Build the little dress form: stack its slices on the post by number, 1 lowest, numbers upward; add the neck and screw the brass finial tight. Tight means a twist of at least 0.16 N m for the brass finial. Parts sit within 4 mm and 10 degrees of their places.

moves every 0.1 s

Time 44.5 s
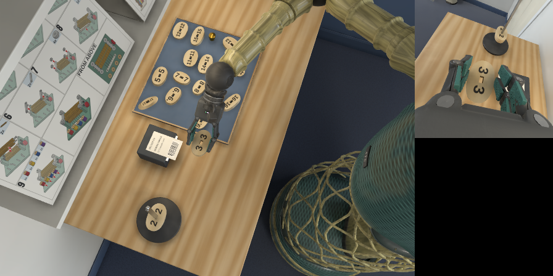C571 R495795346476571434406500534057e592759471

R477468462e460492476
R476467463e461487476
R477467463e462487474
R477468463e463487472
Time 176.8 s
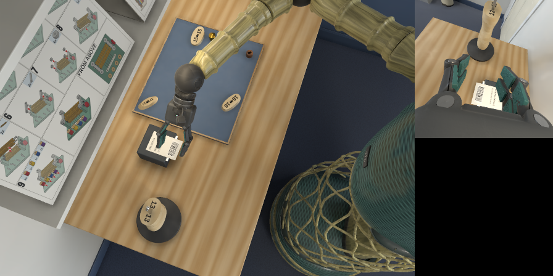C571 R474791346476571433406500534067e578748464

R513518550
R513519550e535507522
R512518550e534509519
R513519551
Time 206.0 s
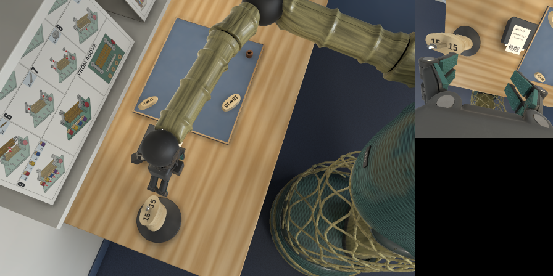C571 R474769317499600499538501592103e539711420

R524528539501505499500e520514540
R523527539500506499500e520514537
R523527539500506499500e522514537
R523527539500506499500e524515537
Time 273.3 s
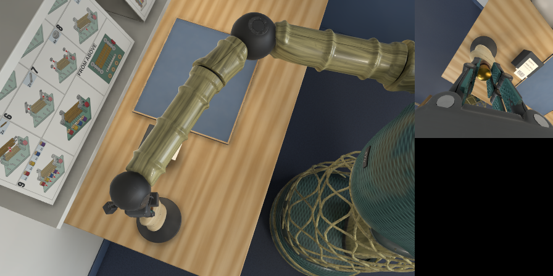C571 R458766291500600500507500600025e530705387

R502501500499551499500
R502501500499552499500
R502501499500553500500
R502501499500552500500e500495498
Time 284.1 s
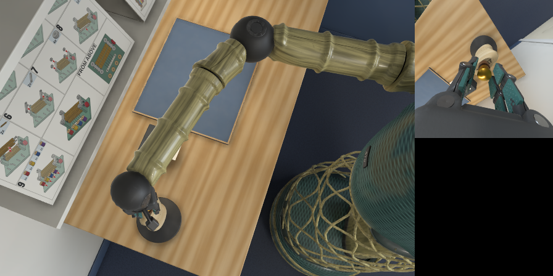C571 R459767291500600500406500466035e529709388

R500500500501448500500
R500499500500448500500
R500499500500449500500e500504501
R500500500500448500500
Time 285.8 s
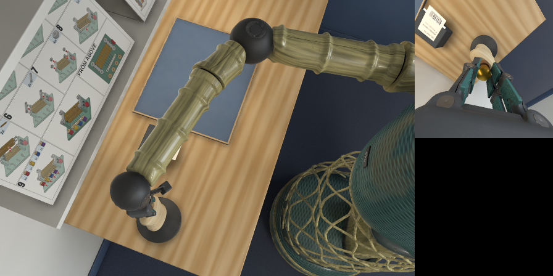C571 R459767291500600500511500401025e529710388

R501500500500522500500e499503499
R501500500500541500490
R501500500500550500500
R501500500500552500500
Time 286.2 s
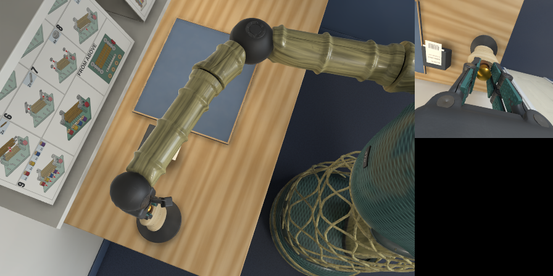C571 R459767290500600500453500412025e529710388

R501500500499552500500
R501500500499552500500
R501500500499552500500e500500501
R501500500500552500500
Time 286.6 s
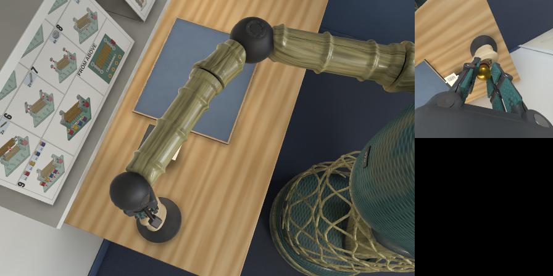C571 R458767290500600500405500470025e529709388

R501500500500552500500
R501500500500552500500
R501500500500552500500
R501500500500552501500e501498502
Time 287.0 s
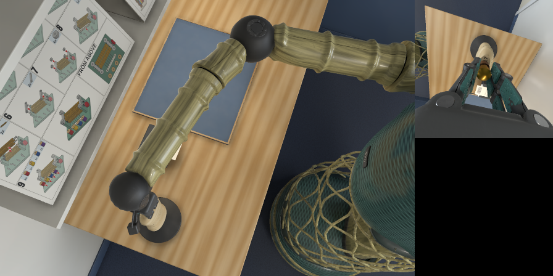C571 R458767290500600500411500546025e529707387

R501500500500552501500
R501500500499552500500
R501500500500552500500
R501500500500552500500
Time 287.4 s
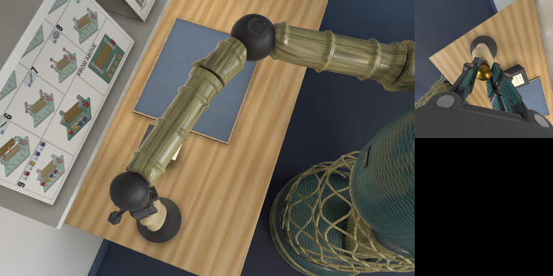C571 R458767291500600500468500595025e529706387

R502500500500552500500e500498500
R502500500500552500500
R502500500499553500500
R502500499500553500500
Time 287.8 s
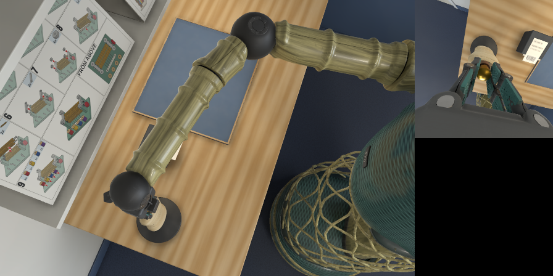C571 R458767291500600500544500590025e530704387

R501500499500551500500
R501500499499552500500
R501500499499552500500
R501500499500552500500e501496500
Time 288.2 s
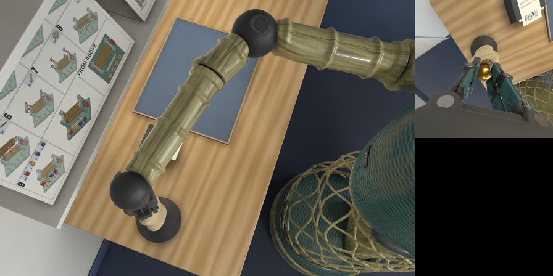C571 R458767291500600500594500533024e530701387

R501500499500552500500
R501500499499548500500
R501500499500530500500
R501500499500511500500
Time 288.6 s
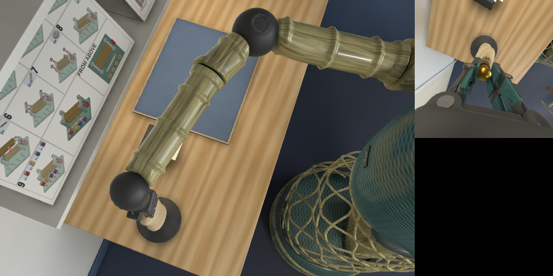C571 R458767291500600500597500478024e530699386

hold
hold
R501500499500499500510
hold
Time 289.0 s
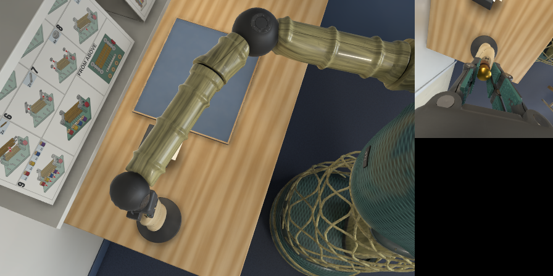C571 R459767291500600500597500477028e530699386

hold
hold
R500500500500496500500
R500500500500478500500
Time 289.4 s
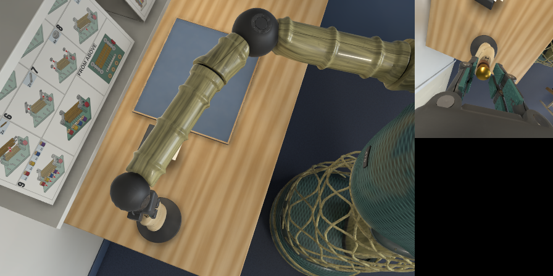C571 R459767290500600500599500484035e530699386

R500500500500459500500
R500500500500450500500
R500500500500448500500e499510502
R500499500500448500500
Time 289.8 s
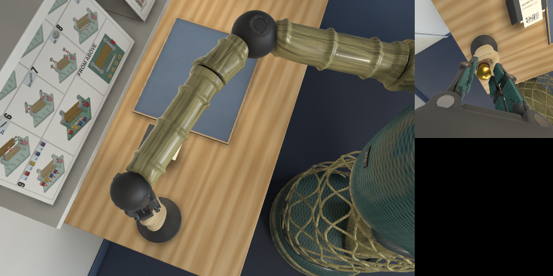C571 R459767290500600500584500554035e530702387

R500500500500448500500
R500500500500448500500
R501500500500449500500
R500499500500448501500
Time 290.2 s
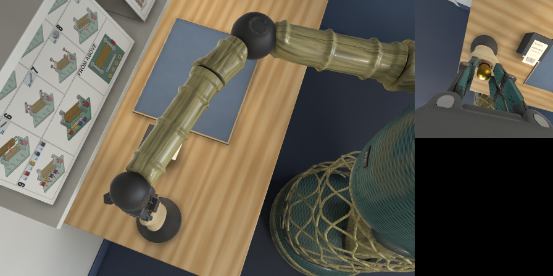C571 R459767290501600500522500597035e530704387

R500500500500448501500e499507501
R500500500501448500500
R500500500501448500500
R500499500500448500500
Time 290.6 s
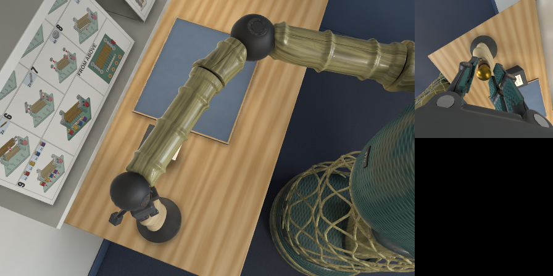C571 R459767290500600500447500585035e529706388

R501500500500448500500
R500500500500448500500
R500500500501448500500e499507499
R500500500501449500500
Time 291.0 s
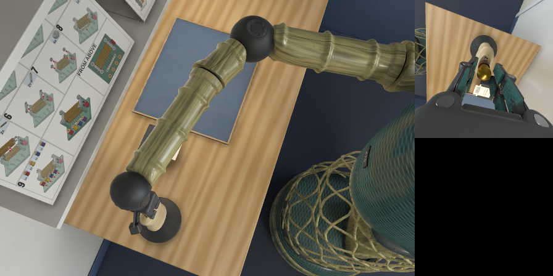C571 R459767291500600500403500524035e529708388

R501500500500448500500
R500499500500448500500
R500499500500448500500
R500500499500448500500
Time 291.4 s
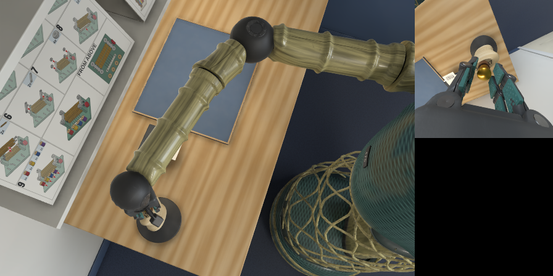C571 R459767291500600500414500448035e529709388

R500500500501448500500
R500500500501448500500e501505501
R500500500500448500500
R500500500500448500500
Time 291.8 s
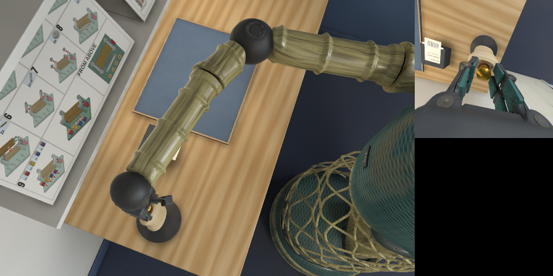C571 R459767291500600500476500403035e529711388

R500499500500452500500
R501500499500470500500
R501500499500489500500
hold
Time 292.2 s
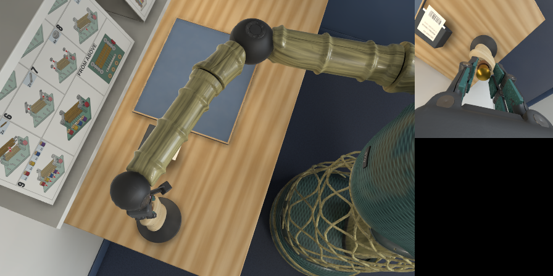C571 R459767290500600500512500401035e529711388

R500500500
R500500500500500500483
hold
hold
hold
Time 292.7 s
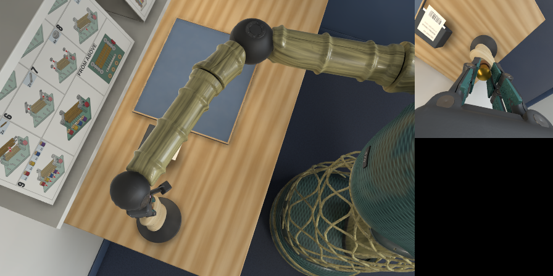C571 R459767291500600500512500401025e529711388

R500500500500504500500
R500500500500521500500
R500500500500540500490e500499500
R500500500500549500500
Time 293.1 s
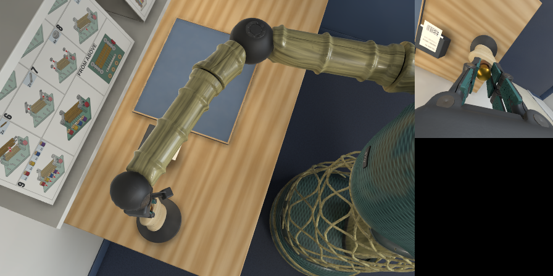C571 R459767290500600500481500402025e529711388

R500500500500550500500
R500500500500551500500e500500500
R501500500500551500500
R501500500500550500500
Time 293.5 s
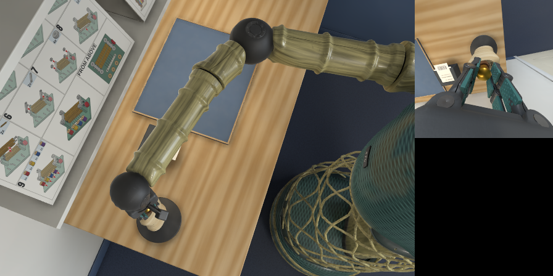C571 R459767290500600500419500441025e529710388

R501500500499550500500
R501500500499551500500
R501500500500551500500
R501500500500550500500
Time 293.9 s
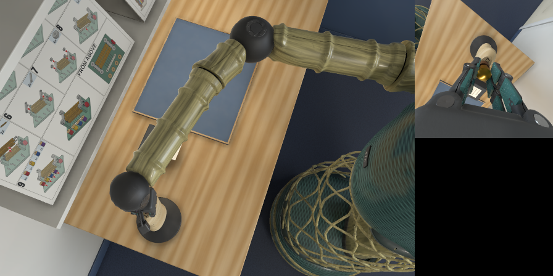C571 R458767290500600500401500513025e529708388

R501500500500551500500e500501500
R501500500500551500500
R501500500500550500500
R501500500500550500500
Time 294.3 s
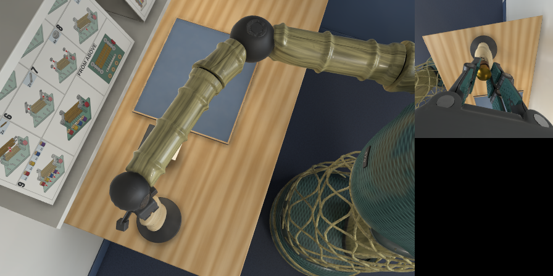C571 R458767290500600500437500577025e529708387

R502500500500550500500
R502500500500550500500
R502500500499550500500
R502500500499551500500
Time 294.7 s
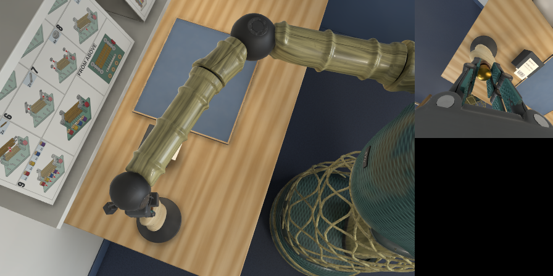C571 R458767291500600500506500600025e529705387

R502500500500551500500e500499500
R502500499500550500500
R502500499499551500500
R501500499499550500500
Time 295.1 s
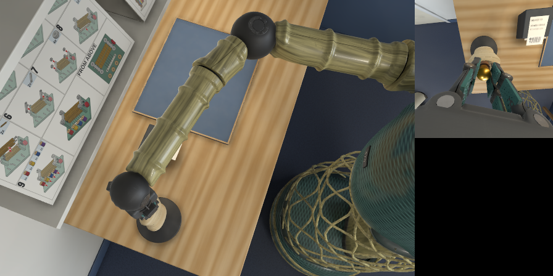C571 R458767291500600500574500568025e530704387

R501500499499546500500
R501500499500542500500
R501500499500536500500
R501500499500530500500
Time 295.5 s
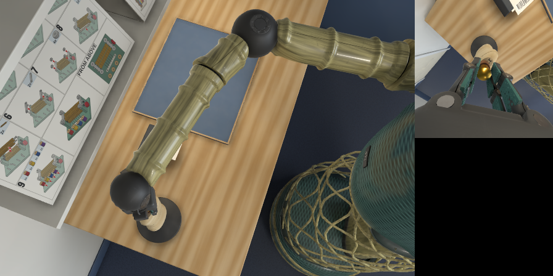C571 R458767291500600500599500512025e530701387

R501500500500524500500
R501500500499520500500
R501500499499514500500
R501500499500509500500
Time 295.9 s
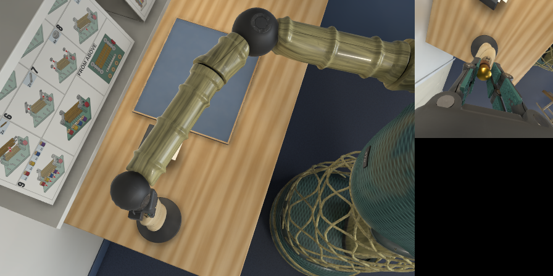C571 R458767291500600500599500484025e530700387

R501500499500506500500
R501500500500505500500
hold
hold
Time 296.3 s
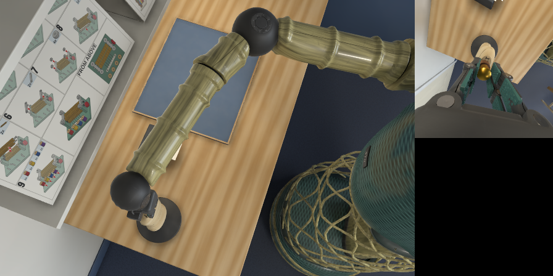C571 R458767291500600500598500478025e530699387

R501500500500501500518
hold
hold
R500500500
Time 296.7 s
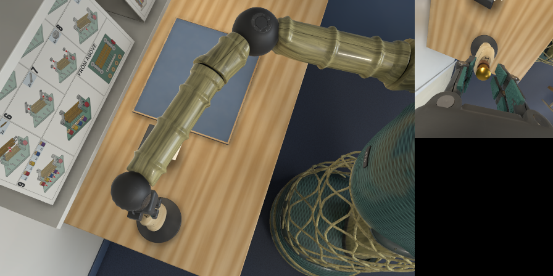C571 R459767291500600500597500477043e530699387

hold
hold
hold
R500490500
R502479499
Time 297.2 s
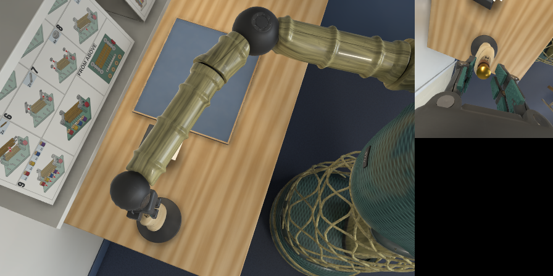C571 R459764291500600500597500477043e530699387

R510472496e503486502
R521472492e503486504
R532480488e504487507
R540489485e504489507
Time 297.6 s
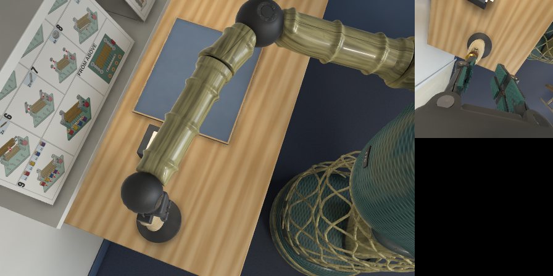C571 R469755287499600500597501477043e532692389

R545495483
R544495484e505479501
R537495486e511454492
R529496488e517440486
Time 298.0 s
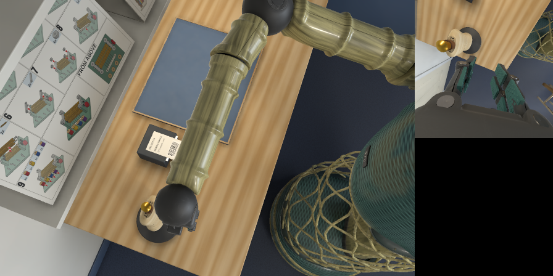C571 R486753280499600500597501477043e535681389

R521497492e516451486
R513498495e511469490
R506499498e507481493
R504500499e505487494
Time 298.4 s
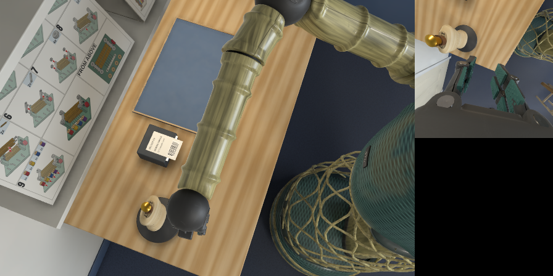C571 R491752279500600500597500477043e540665385

Re503492496
hold
hold
hold
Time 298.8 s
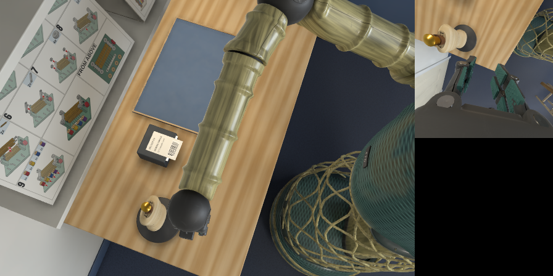C571 R491752278500600500597500477043e541663384

hold
hold
hold
hold
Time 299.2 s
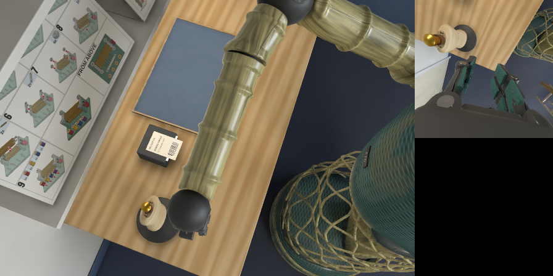C571 R491752278500600500597500477043e541663384

hold
hold
hold
hold
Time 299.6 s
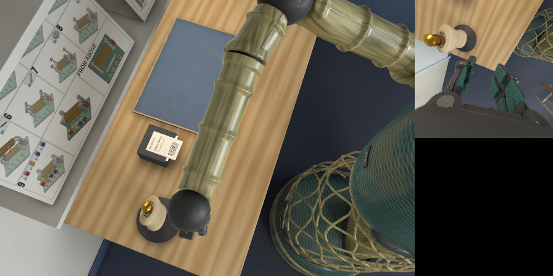C571 R491752278500600500597500477043e541663384

hold
hold
hold
hold
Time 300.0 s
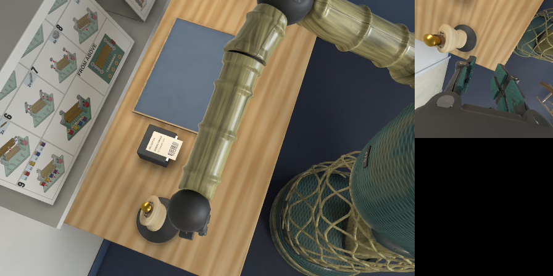C571 R491752278500600500597500477043e541663384

done
